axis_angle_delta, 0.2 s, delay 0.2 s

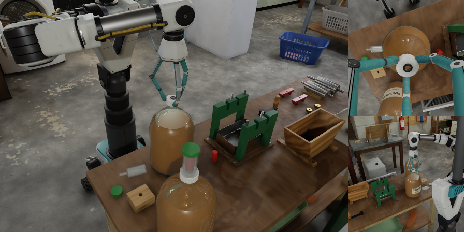R 498 -79 279, 0 0 -100, 82 58 0, 38, tips 0 -22 198, 22 15 199, -23 14 199. Camera 1047 -574 750, -59 55 -59, 67 75 2

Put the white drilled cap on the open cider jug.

position: 0.1 0.1 -0.2; rotation: 0.00 -0.01 -1.00 10.7; gripper: 2.3; thumb: 0.0 2.3 -0.7; index: -3.6 -1.9 -1.5; middle: 3.6 -1.8 -1.5
